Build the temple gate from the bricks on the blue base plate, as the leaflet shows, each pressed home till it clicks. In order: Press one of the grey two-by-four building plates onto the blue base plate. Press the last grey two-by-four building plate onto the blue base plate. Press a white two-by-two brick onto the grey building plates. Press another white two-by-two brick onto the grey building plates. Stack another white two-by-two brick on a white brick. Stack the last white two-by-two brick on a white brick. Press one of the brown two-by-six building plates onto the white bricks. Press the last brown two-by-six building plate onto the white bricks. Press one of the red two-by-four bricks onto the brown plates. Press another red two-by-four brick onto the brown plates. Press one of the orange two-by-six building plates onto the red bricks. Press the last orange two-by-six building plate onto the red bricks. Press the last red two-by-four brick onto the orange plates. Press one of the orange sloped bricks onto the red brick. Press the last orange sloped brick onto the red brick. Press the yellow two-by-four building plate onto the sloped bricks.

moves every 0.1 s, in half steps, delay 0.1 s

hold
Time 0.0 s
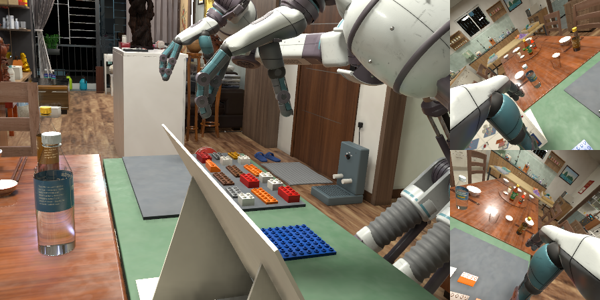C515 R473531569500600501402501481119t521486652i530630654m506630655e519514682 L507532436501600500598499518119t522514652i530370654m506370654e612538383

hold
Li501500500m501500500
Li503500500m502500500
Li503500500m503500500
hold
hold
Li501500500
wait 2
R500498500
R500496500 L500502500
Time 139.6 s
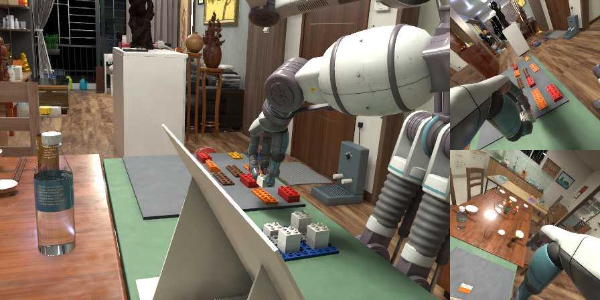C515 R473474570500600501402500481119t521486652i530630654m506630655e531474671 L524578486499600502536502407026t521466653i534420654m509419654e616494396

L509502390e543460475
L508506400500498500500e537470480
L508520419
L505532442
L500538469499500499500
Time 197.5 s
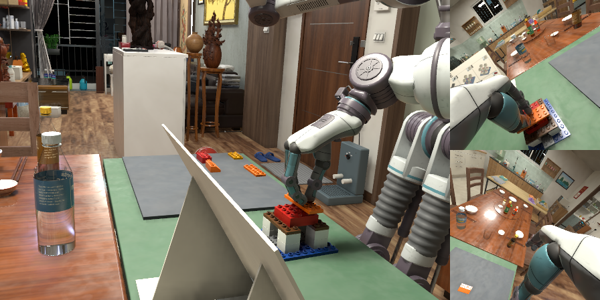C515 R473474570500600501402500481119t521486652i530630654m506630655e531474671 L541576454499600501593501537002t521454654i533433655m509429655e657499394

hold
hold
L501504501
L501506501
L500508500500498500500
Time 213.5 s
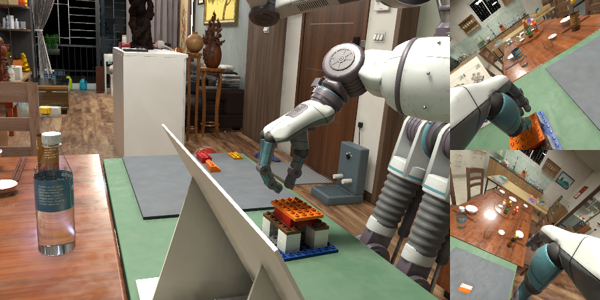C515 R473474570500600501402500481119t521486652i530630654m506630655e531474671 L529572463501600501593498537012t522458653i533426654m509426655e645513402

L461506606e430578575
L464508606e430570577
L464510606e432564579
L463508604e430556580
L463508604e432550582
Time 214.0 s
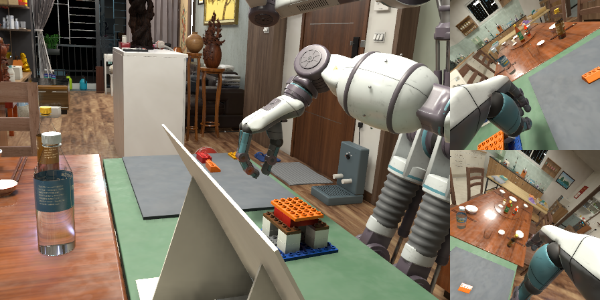C515 R473474570500600501402501481119t521486652i530630654m506630655e531474671 L519574490502600500593498537012t522458653i533426654m509426655e627533421

L464510606e434544584
L463506604e436538586
L463506604e439532586
L464510606e440528587
L463506604e441522586
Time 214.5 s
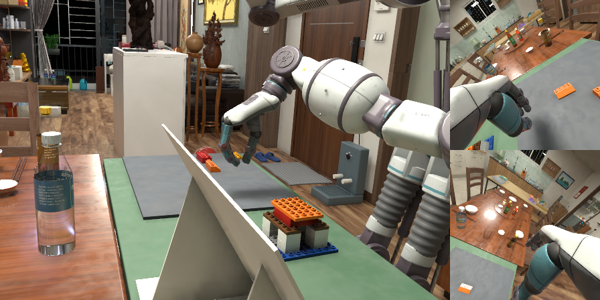C515 R473474570500600501402501481119t521486652i530630654m506630655e531474671 L509576518502600500593498537012t522458653i533426654m509426655e610544443

L463506604e446518587
L463508604e447514589
L464508606501502501500e450510589
L465508604e451504587
L463506604e453500589
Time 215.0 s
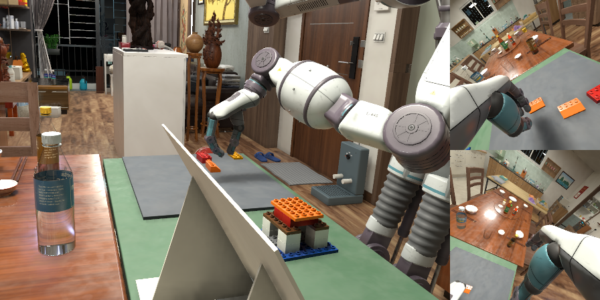C515 R473474570500600501402501481119t521486652i530630654m506630655e531474671 L499578545502600500593498537012t522458653i533426654m509426655e595548467

L463506604e454494593
L464508606e457492593
L464508603e460488590
L467508597
L470512589e459476569
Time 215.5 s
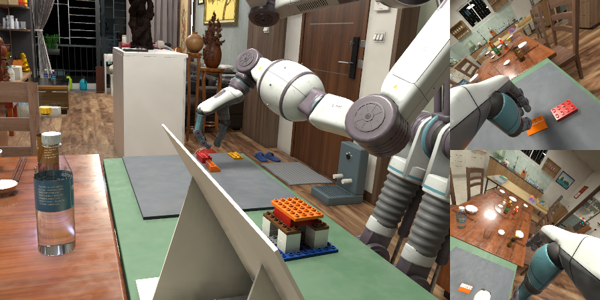C515 R473474570500600501402501481119t521486652i530630654m506630655e531474670 L490580572502600500593498537012t522458653i533426654m509426655e583546491

L475518575501502501500e446462539
L478524555e442456515
L487528532e455464500
L494530514e468474490
L497520503e477482486
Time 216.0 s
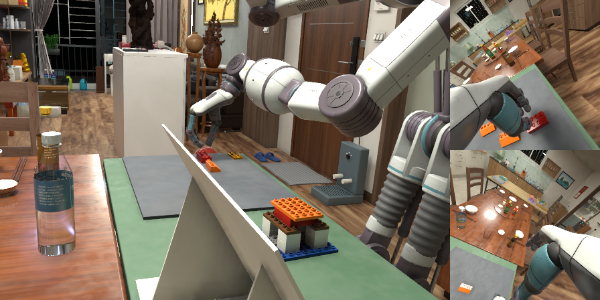C515 R473474570500600501402501481119t521486652i530630654m506630655e531474671 L484585590501600500593499536012t522458653i533426654m509426655e570537502

L499510499e485486487
L501504499e492492491
hold
hold
hold
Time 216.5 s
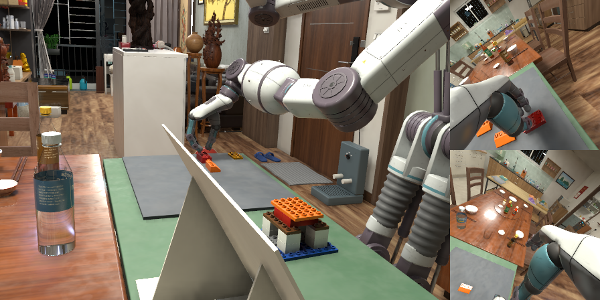C515 R473474570500600501402501481119t521486652i530630654m506630655e531474671 L484588590501600501593499536012t522458653i533426654m509426655e566534499

L501500496
L504502493
L504506493
L503510497
L500514500
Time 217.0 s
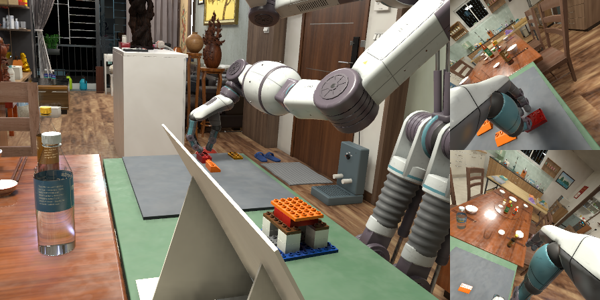C515 R473474570500600501402501481119t521486652i530630654m506630655e531474671 L484588589501600501593498536012t522458653i533426654m509426655e567535498

L500514503
L500510503
L500506500
L501504499
hold
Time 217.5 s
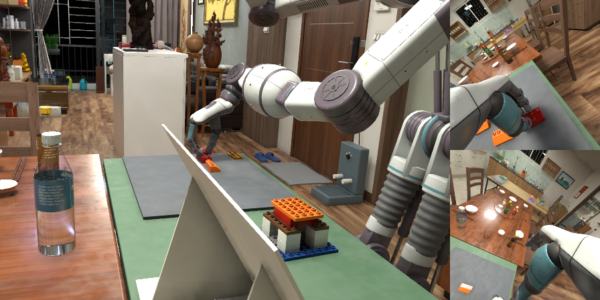C515 R473474570500600501402501481119t521486652i530630654m506630655e531474671 L484591589501600501593498536012t522458653i533426654m509426655e568535499

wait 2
Lt499498500i500502500m500504500
Lt499496500i500504500m500505500
Lm500505500
Lt500496500i500504500m500500499
Lt500496500i500504500
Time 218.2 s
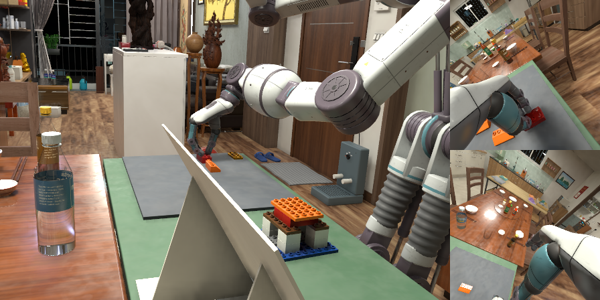C515 R473474570500600501402501481119t521486652i530630654m506630655e531474671 L484591589501600501593498536006t521455653i533430654m509429655e568535498

Lt500496500i500504500
Lt500495500i500505500
Lt500496498i500502499m500502499
Lt501490497i499503498m499504499
Lt501486495i498505497m499506498
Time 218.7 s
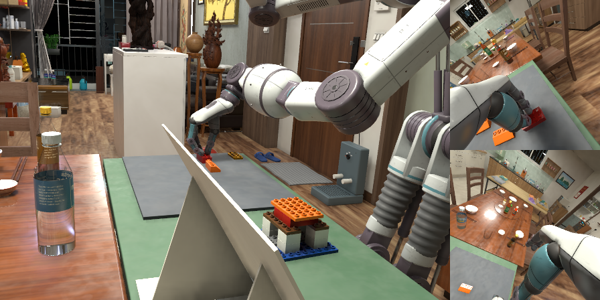C515 R473474570500600501402501481119t521486652i530630654m506630655e531474671 L484590589501600501593499536003t521454654i534433655m509428654e568535498

hold
hold
L499502499t502486495
L499498499
L499490499
L500482500
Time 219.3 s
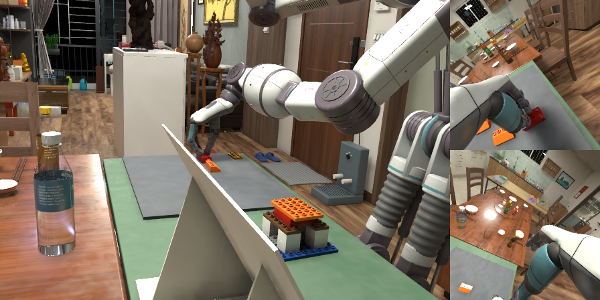C515 R473474570500600501402501481119t521486652i530630654m506630655e531474671 L484590589501600501593498536003t521453653i533432655m509428655e568535498

L501474501500502500500
L501472501
L500474500
L500480500
L499488501
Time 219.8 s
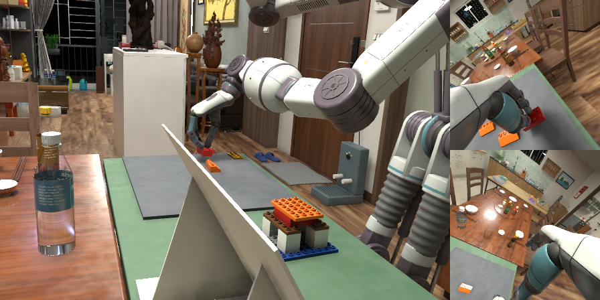C515 R473474570500600501402500481119t521486652i530630654m506630655e531474671 L484584589501600501594498535003t521453653i533432655m509428655e567534498

hold
hold
hold
L504498490
L509496477e500500475
L516494456e506502455
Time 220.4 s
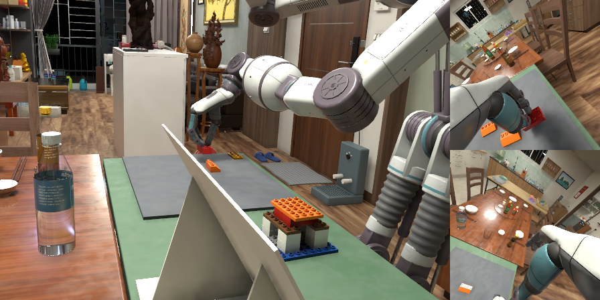C515 R473474570500600501402501481119t521486652i530630654m506630655e531474671 L485583588501600501594498535003t521453653i533432655m509428655e567534497

L523490438e515506438
L532488418e525510420
L537488404e532510407
L540488396499498499500e537506401
L540488393e542502400
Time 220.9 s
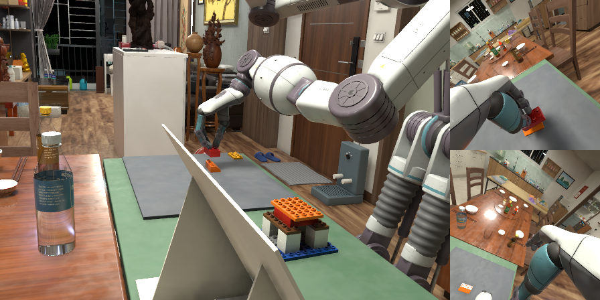C515 R473474570500600501402501481119t521486652i530630654m506630655e531474671 L492580569501600501594499535003t521453653i533432655m509428655e571536479

L542486394e543496398
L542488394e546494398
L540486393500498500500e550488400
L542488391e554484401
L540486393e556478403
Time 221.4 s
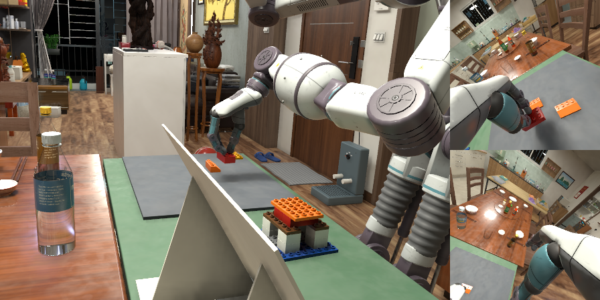C515 R473474570500600501402501481119t521486652i530630654m506630655e531474671 L503576541500600501593500536003t521453653i533432655m509428655e583535453

L542486394e559474406
L542486394e563470407
L542486394e564464408
L540486393e567458411
L540488393e571452413
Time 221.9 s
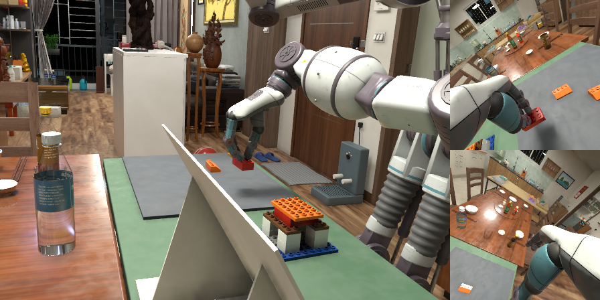C515 R473474570500600501402501481119t521486652i530630654m506630655e531474671 L514572514500600501593499537003t521453653i533431655m509428655e599528428

L540486393500498500500e574446416
L542486394e574438418
L542486394e577432421
L539484394e578426426
L542486394e581420431
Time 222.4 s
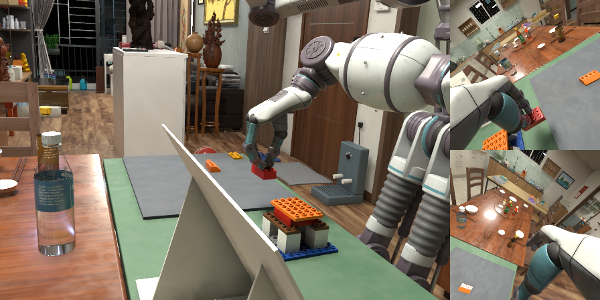C515 R473474570500600501402500481119t521486652i530630654m506630655e531474671 L524568486500600501593500537003t521453653i533432655m509428655e619513406

L542486394500498500500e580412435
L539488397
L536494405
L530502420
L524512437
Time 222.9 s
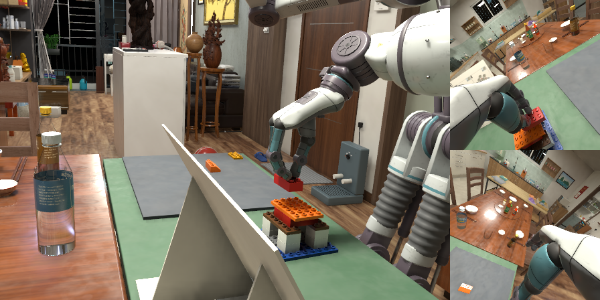C515 R473474570500600501402501481119t521486652i530630654m506630655e531474671 L534566460500600501592500538003t521453653i533432655m509428655e639491390

L516522459
L507528482
L501522493
L499514499
hold
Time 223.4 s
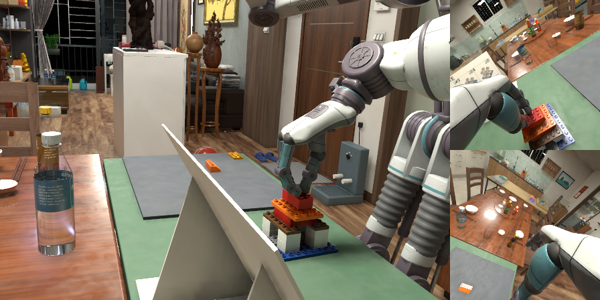C515 R473474570500600501402501481119t521486652i530630654m506630655e531474671 L537571452500600501592499538003t521453653i533431655m509428655e646485388

L501502501
hold
hold
L500502500499500501500
L501504501
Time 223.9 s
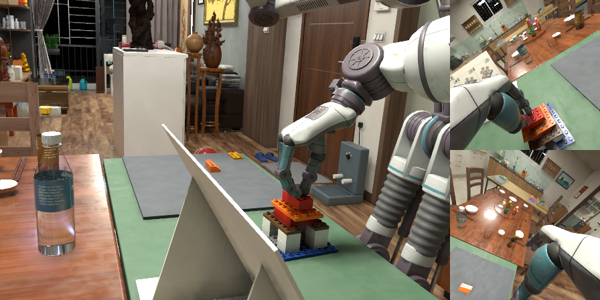C515 R473474570500600501402501481119t521486652i530630654m506630655e531474671 L537571452500600501592500538003t521453653i533432655m509428655e646485388

L501506501
L500506500500498500500
L500510500
L500516500
L500526500
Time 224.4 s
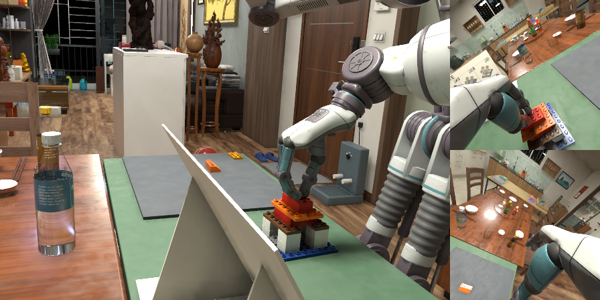C515 R473474570500600501402500481119t521486652i530630654m506630655e531474671 L537573452499600500592500539003t521453653i533432655m509428655e646486388

L500534500
L500538500
L501542499
L501544499
L501540499
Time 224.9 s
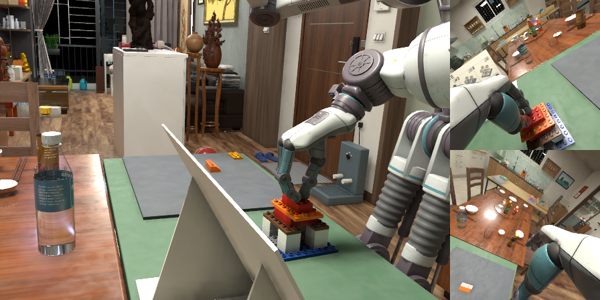C515 R474475570500600501402501481119t521486652i530630654m506630655e531474671 L537574453499600500592501539003t520454653i533432654m509428654e646487389

L501524499e496504501
L501506499e497494497
L500502500
hold
hold
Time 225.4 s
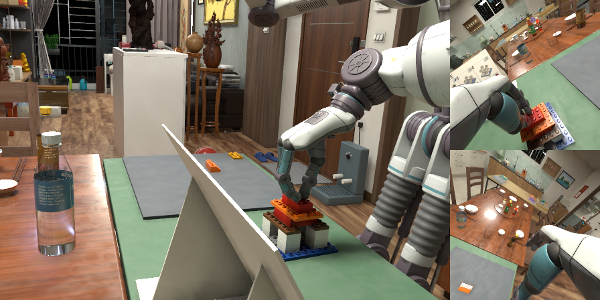C515 R473475570501600501402501481119t521486652i530630654m506630655e531474671 L537574452500600501592500539003t520454653i533432654m509428655e645486388

hold
Lt502487496
L500500500t502498499i501497500m500498499
Lt501519501i502481501m500484500
L500498500t502525501i501468501m500477500
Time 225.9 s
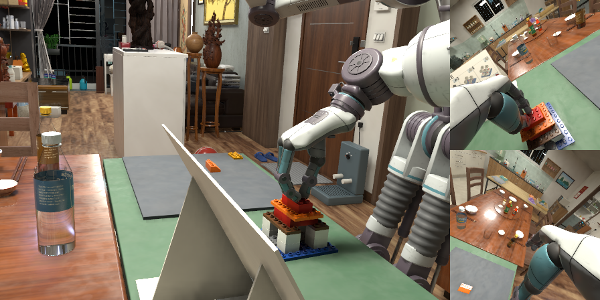C515 R473474570500600501402500481119t521486652i530630654m506630655e531474671 L537573452499600500592500539004t521453653i533430654m509427654e645486388

Lt500532500i500474500m500475500
L501498501t500519499i499484499m500484500
L501492501
L499486504
L490478518500496500500
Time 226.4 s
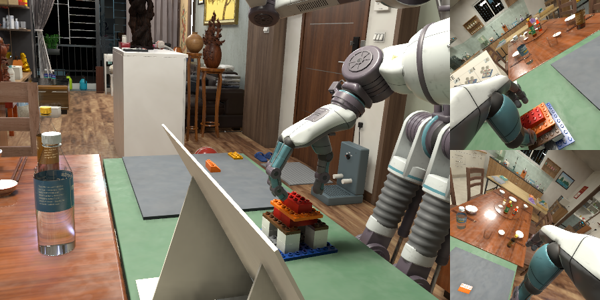C515 R473474570500600501402500481119t521486652i530630654m506630655e531474671 L537572453499600500592500539067t522486653i534398655m509398655e645486388

L479478538500490500500
L466486559500480500500
L456498572500470500500
L453508577499464499500e409608567
L454512576499462499500e405604577
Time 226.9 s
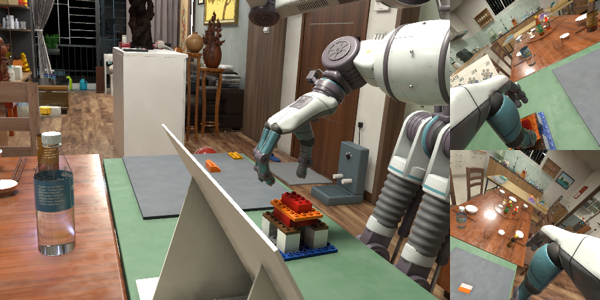C515 R473474570500600501402500481119t521486652i530630654m506630655e531474671 L530569465499600501584500554068t522487653i534398655m509398655e635499394

L454512576499462499500e408598586
L457514576497460500500e410594594
L456510577499460501500e413582600
L457514576497462500500
L461514566497466500500
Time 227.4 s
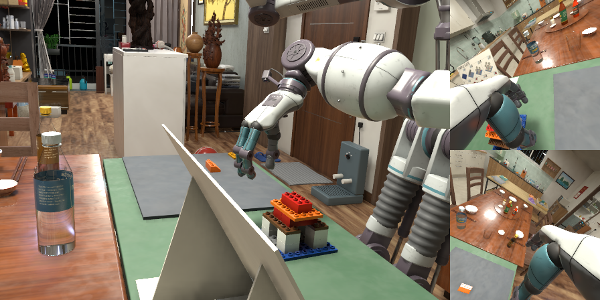C515 R473474570500600501402500481119t521486652i530630654m506630655e531474670 L518571485499600501561500579068t522487653i534398655m509398655e613523416

L467510558499472499500e434536576
L470508552500476500500e415488539
L474506545500482500500e394436504
L480504531500484500500e393408485
L484504521499486499500e414422492
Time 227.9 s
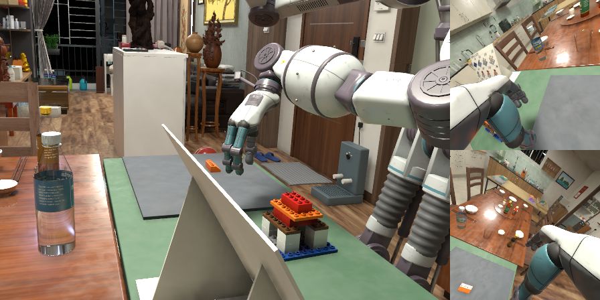C515 R473474570500600501402500481119t521486652i530630654m506630655e531474671 L510574498499600499542501591068t522487653i534398655m509398655e591525431

L487506521500486497500e435448508
L489504525501486499500e443462517
L481502532501484499500e435456525
L470508549501476499500e412444548
L459510566501466499500e398440573
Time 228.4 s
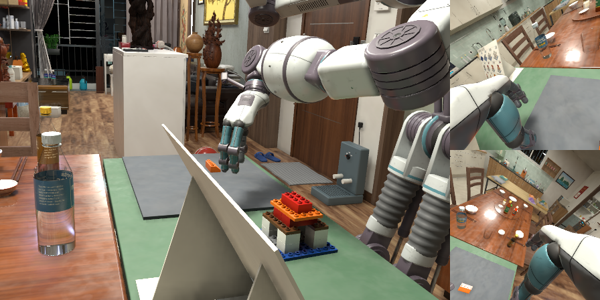C515 R473474569500600501402501481119t521486652i530630654m506630655e531474670 L506575505499600499528501596068t522487653i534398655m509398655e573510433

L454510573499462499500e403450590
L457510576499462499500e419466597
L457510576500462497500e433476600
L457510573501462499500e446484601
L456512572500462500500e455492603
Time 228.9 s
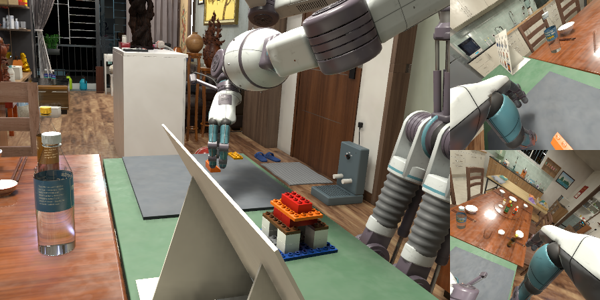C515 R473474570500600501402501481119t521486652i530630654m506630655e531474671 L495578524500600498494502600068t522487653i534398655m509398655e550499456

L459516572500466500500e467500603
L461522566500472500500e478508595
L469526554500482500500
L481532535501490501500
L490532518
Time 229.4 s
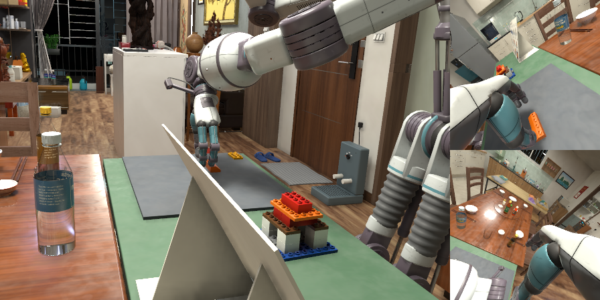C515 R473475570500600501402501481119t521486652i530630654m506630655e531474671 L485584540502600498469503595068t522487653i534398655m509398655e542500481

L496522504
L499512499
L500506500
hold
hold
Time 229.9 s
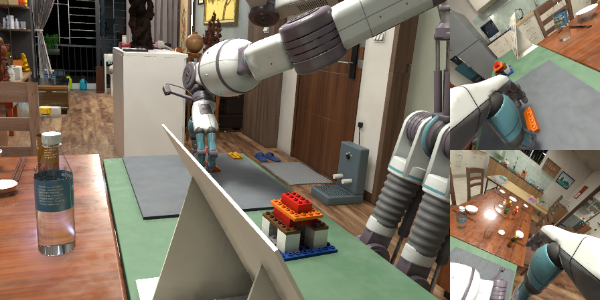C515 R473474569500600501402501481119t521486652i530630654m506630655e531474671 L484588542500600498469502595068t522487653i534398655m509398655e543502485

hold
L504500499
L507502496
L507508496
L503514497
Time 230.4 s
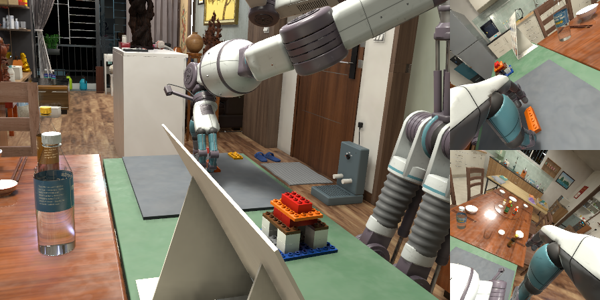C515 R473474570500600501402501481119t521486652i530630654m506630655e531474671 L485588541500600499469501595068t522487653i534398655m509398655e543503485

L500522500
L500526500
L500526500
L500520500
L500512500
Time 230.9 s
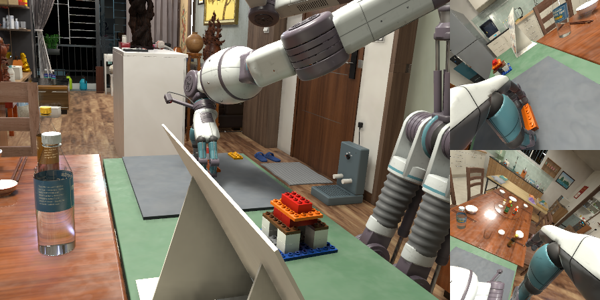C515 R473474570500600501402501481119t521486652i530630654m506630655e531474671 L485594541500600498469502595068t522487653i534398655m509398655e544505486

L501506501
hold
L500502500
hold
hold
